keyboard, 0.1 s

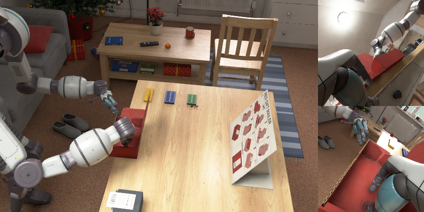R -139 1369 1318, 1 100 1, 13 -1 99, 12, tips 22 36 152, 23 82 154, 9 54 89. L -225 1420 1621, 59 45 -67, -6 85 52, 18, tips 21 -31 153, 23 -85 155, 9 -54 93. Base. Camera 2161, 1 64 76, 100 -2 0

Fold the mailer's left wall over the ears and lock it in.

R> z5 L> d12 f4 s3 l1
